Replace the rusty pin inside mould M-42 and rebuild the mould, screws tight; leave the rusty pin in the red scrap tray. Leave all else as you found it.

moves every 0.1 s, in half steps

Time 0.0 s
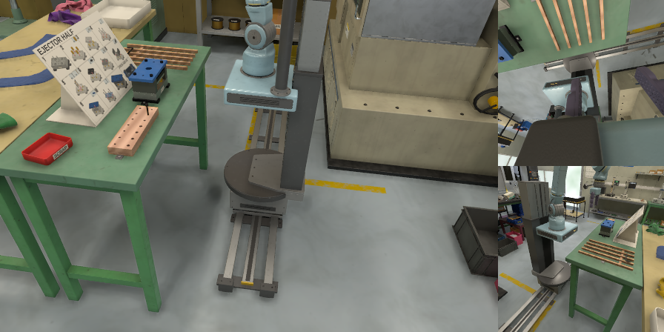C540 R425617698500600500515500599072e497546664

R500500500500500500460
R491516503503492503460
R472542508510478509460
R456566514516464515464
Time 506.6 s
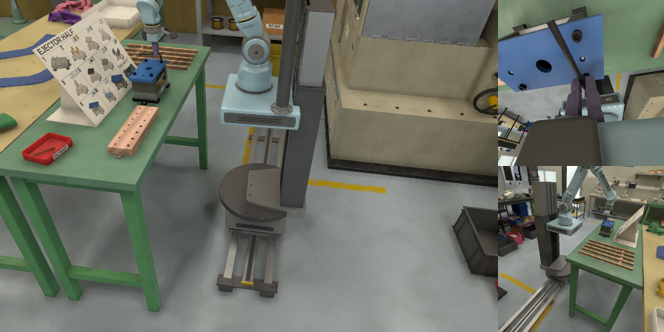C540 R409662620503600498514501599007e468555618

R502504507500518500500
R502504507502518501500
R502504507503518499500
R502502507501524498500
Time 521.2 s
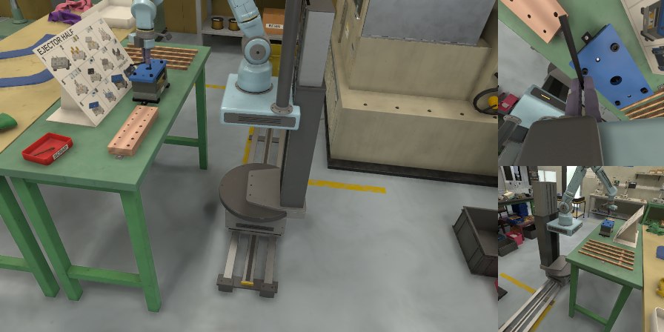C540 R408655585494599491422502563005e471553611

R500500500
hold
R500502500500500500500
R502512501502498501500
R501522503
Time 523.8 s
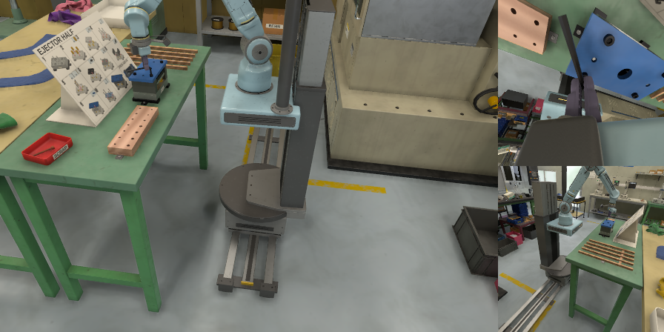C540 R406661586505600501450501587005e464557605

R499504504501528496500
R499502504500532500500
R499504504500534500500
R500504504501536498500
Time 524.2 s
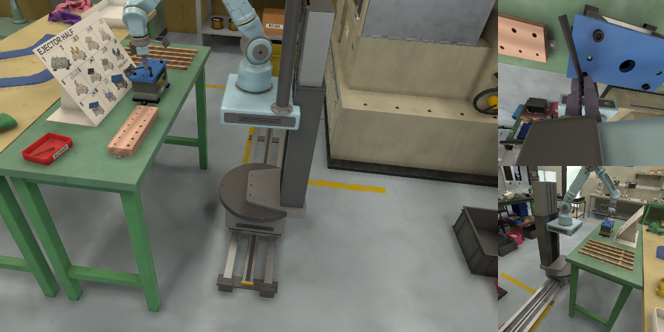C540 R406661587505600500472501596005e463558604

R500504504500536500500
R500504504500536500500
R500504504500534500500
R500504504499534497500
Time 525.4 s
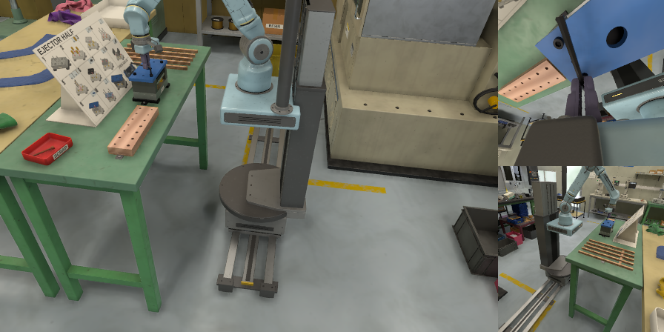C540 R405662590504600496547501588005e465557601

R503504503500524500500
R504504501499518497500
R503504503499518497500
R504504501501518498500
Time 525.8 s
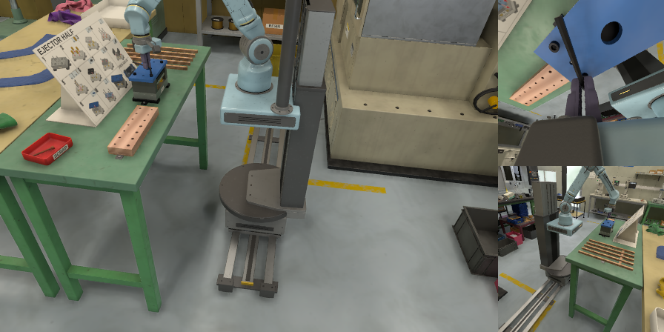C540 R406662590503600496556502583005e465557601

R504504501501516498500
R504504501499516497500
R503504503499516497500
R503504503501516498500
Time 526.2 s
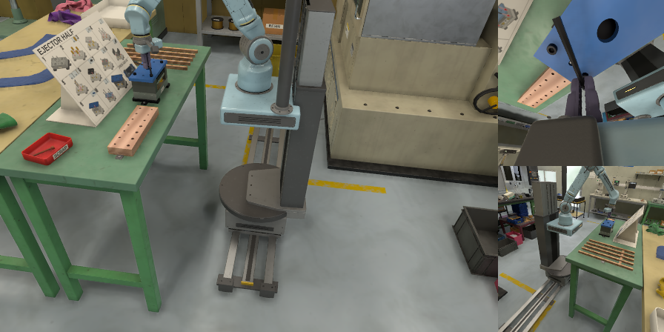C540 R406662590503600495563502578005e466557600

R503504503501516498500
R505504504501518498500
R505504504500518500500
R505504504499516497500
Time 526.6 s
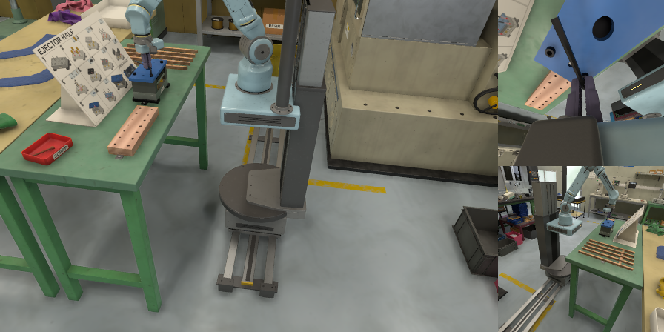C540 R406662591502600495569502572006e466557600

R505506504499516497500
R505504504501518498500
R505504504501518498500
R505504504499518497500
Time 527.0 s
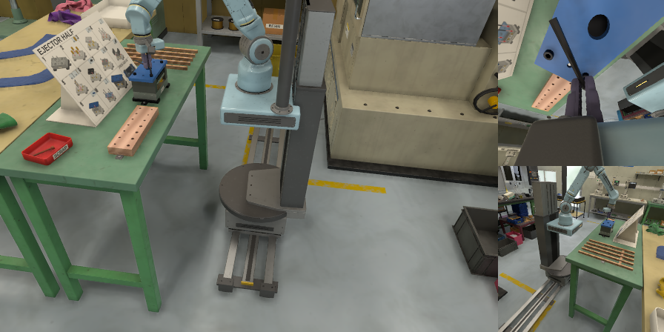C540 R406662591502600495575502566006e466557599

R505504504501518498500
R505504504501516498500
R507504505501518498500
R507504505499518497500
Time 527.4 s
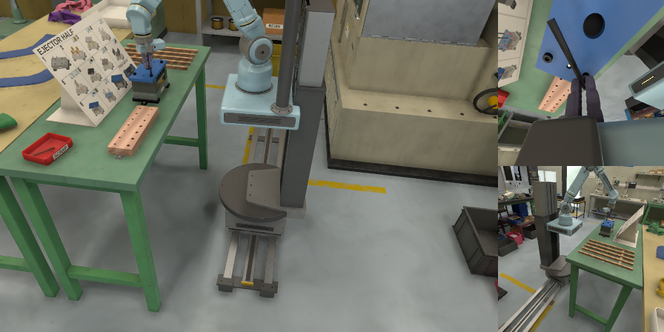C540 R406662591501600495581502559007e467557599

R507504505499518497500
R507504505501518498500
R509504505501518498500
R509504505501518498500
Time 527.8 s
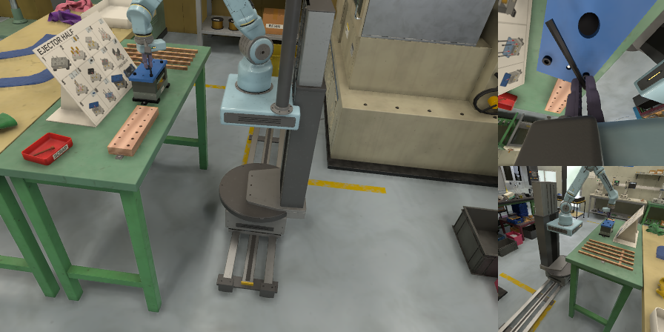C540 R406662591501600494585502552007e467556598

R509504505499518497500
R509504504500518496500
R509504504501518496500
R509504504501518498500
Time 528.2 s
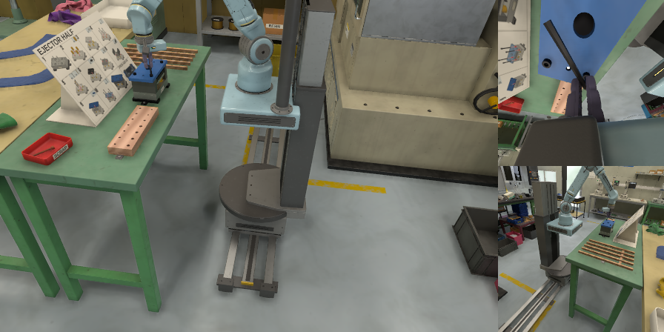C540 R406662591500600495589502545007e468556598

R509504505499518497500
R510504506499518497500
R511504504500520496500
R511504504501520496500
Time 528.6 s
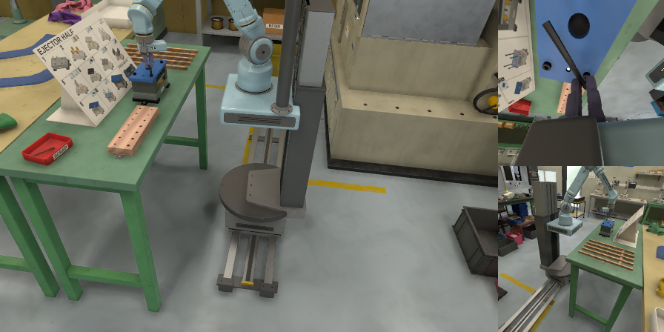C540 R406662592500600494593502536008e468556598

R511504504501518496500
R511504504499518497500
R511504504499518497500
R511504504500520496500
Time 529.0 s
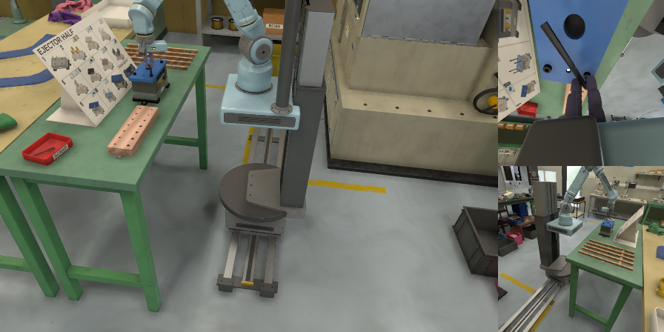C540 R407662592499600494596503529008e469556597

R513504505500520496500
R502498501500500500500
hold
hold
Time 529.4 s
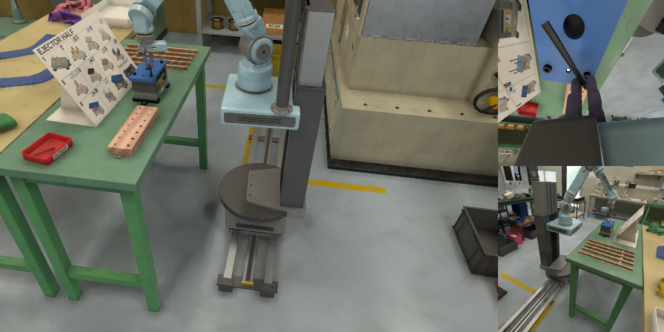C540 R407662592499600494596503529008e469556597

hold
hold
R504500501501486498500
R504500501501472498500
R504500501499480497500
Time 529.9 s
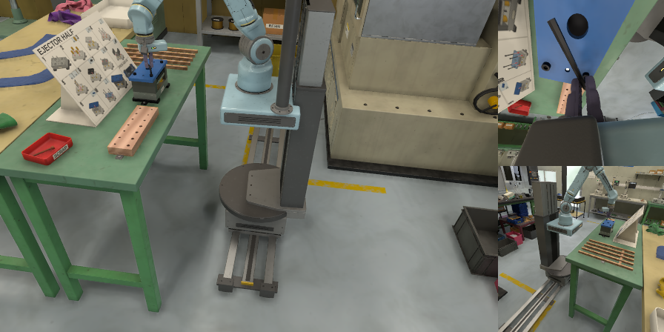C540 R407662592500600495591502540006e468556598

hold
hold
R500500500500486500500
R499500497500472500500
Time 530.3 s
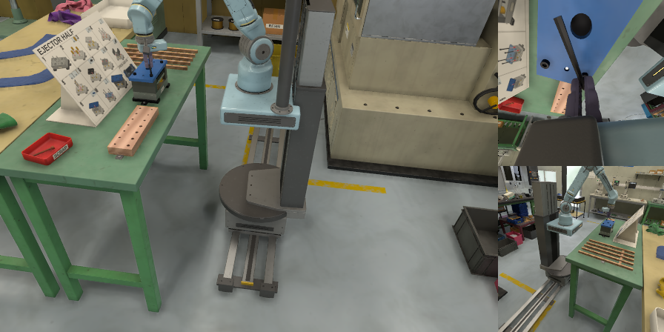C540 R407662592501600494588502548005e468556598

R499500497500480500500
R498500499500492500500
R500500500
hold
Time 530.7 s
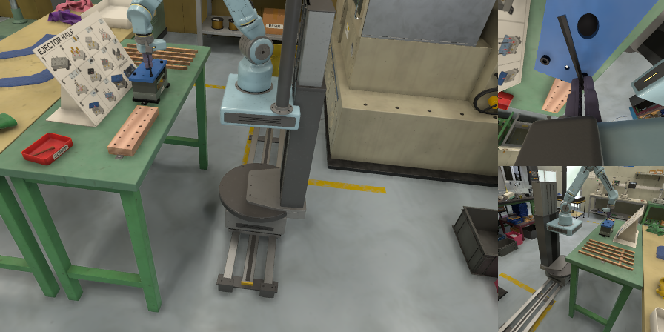C540 R407662592502600494583502556005e467557599

hold
R500494500
R499488502500496500500
R496482509501484503500
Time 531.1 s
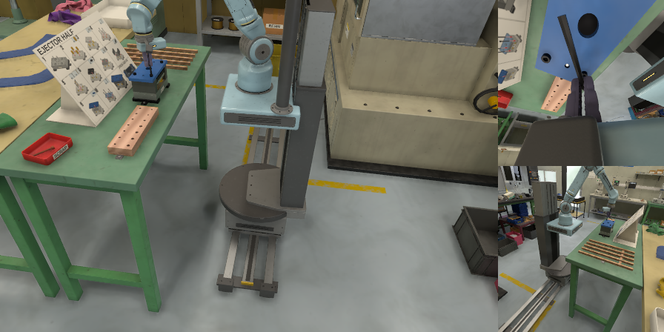C540 R407660592502600495581502558005e468556599

R493480519501468503500
R489486528500450504500
R485494533500438506500
R486496535500434506500
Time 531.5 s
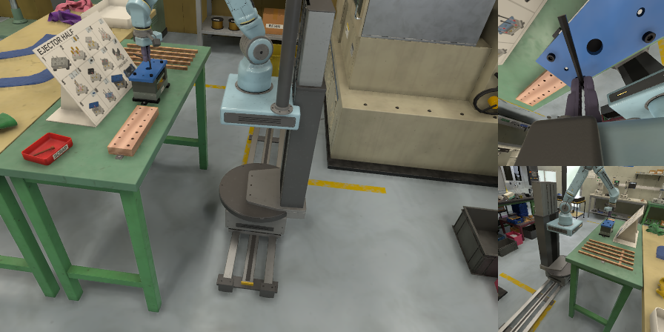C540 R404658598500600495553504585005e468555604

R486496535502434507500
R486496537502432507500
R486496535500432506500
R486496535500434506500
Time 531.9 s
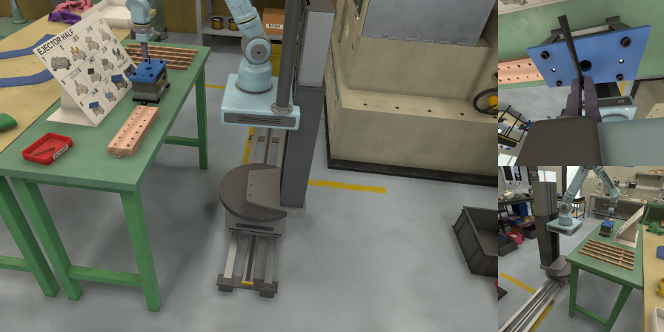C540 R401657606498600494504506600005e467555611

R486496535502434507500
R484498537501432509500
R486498535500434506500
R486496535500432506500
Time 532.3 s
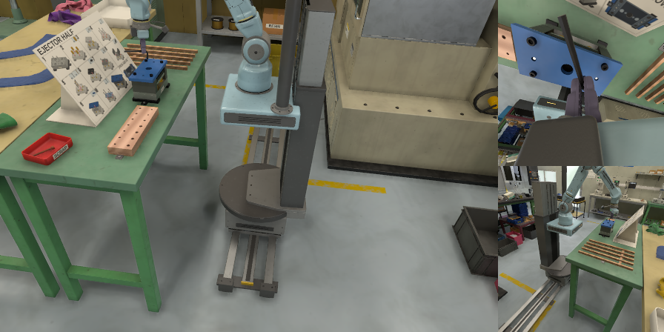C540 R398656614496600493454505589005e466556618

R487496534500434506500
R488498532500442506500
R491498524500454504500
R495498513501474503500
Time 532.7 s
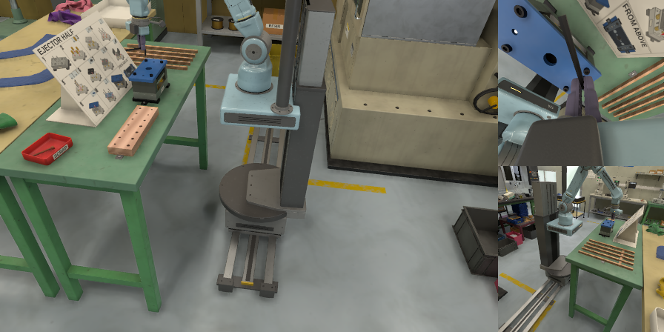C540 R396656620495599491423502564005e465557624

hold
R500500500500498500500
hold
hold
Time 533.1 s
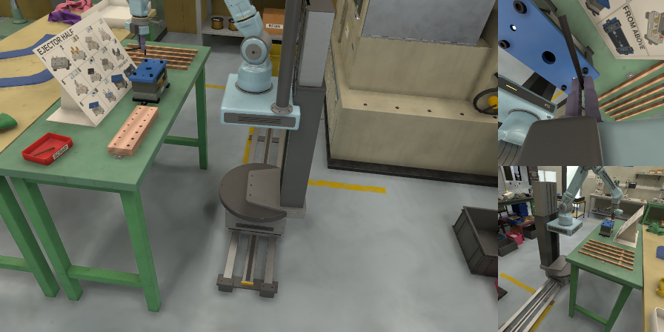C540 R396656620495599491422502563005e464557625

R498512499502498501500
R496524500
R497526501503498499500
R500518500
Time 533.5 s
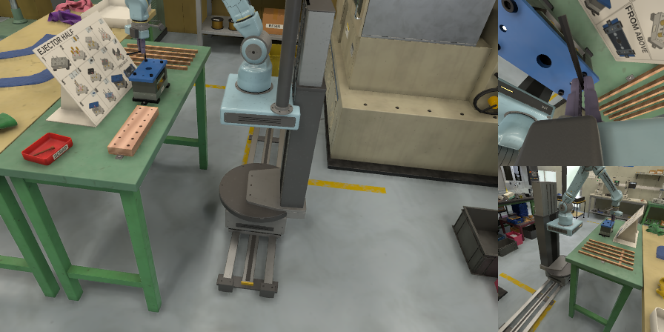C540 R395660620496600493421501561005e462558625

R501510498
R500508500
hold
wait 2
R503502503500504500500
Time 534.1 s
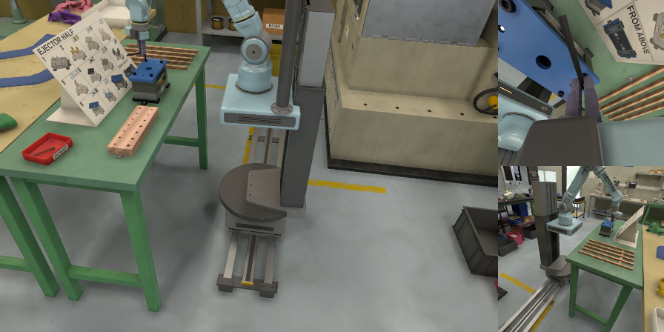C540 R395661620495600493421501562005e461558625

R504502506
hold
R502502505500508500500
R500504504500520500500
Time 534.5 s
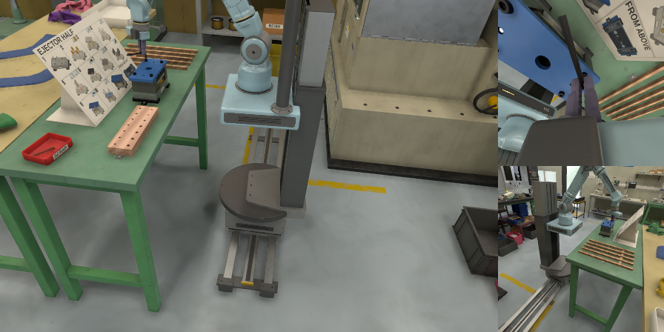C540 R395661621494600492425501566005e462558625

R499504504501524496500
R497504501505522493500
R497506501507520492500
R497504501507518492500
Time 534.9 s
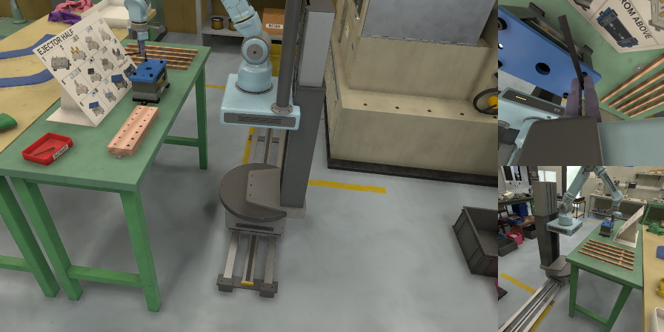C540 R395661621497600497436501577005e460559622

R497504501505518491500
R497504501505518491500
R497504501508518490500
R497504501506518490500
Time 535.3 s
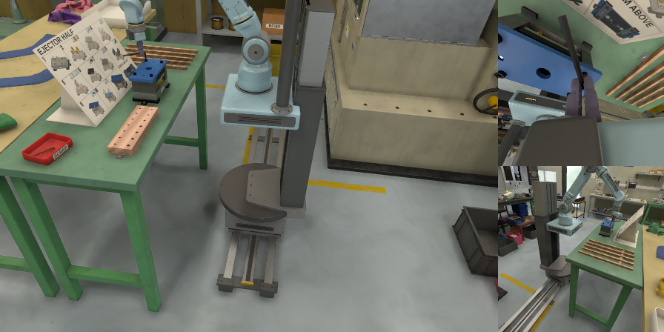C540 R394661621504600502447501585005e458560619

R497504501505522493500
R497504503501528496500
R499504504500532500500
R499502504500534500500
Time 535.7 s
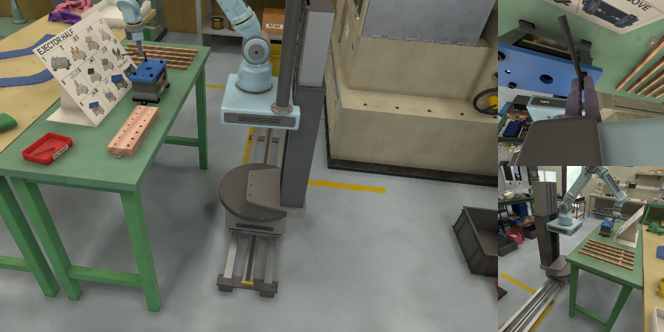C540 R393661622507600501466501594005e456561618

R499504504500536500500
R499504504500536500500
R499504504500534500500
R499502504500534500500
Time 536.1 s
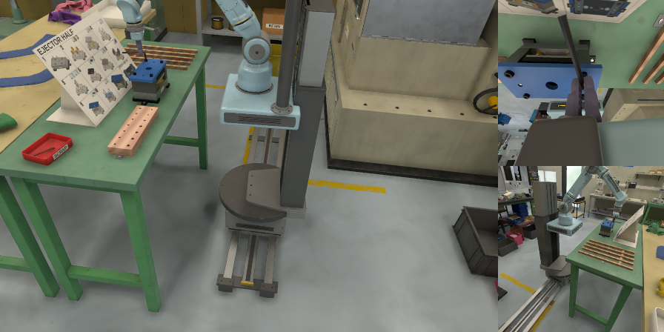C540 R393661623507600500492501600005e455562616

R500502504500536500500
R500502504500536500500
R500502504500534500500
R500504504498534499500
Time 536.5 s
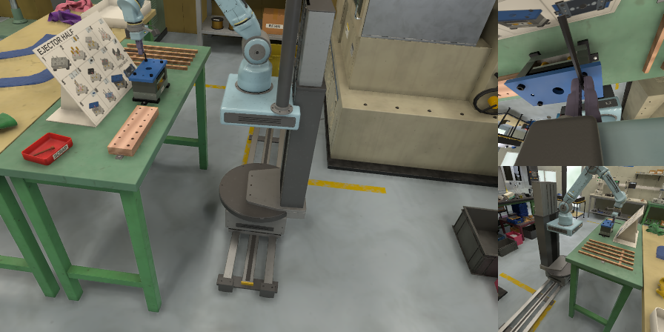C540 R393662624506600498517501598005e455562615

R500504504498536499500
R500504504500536500500
R500504504500536500500
R502504505500536500500
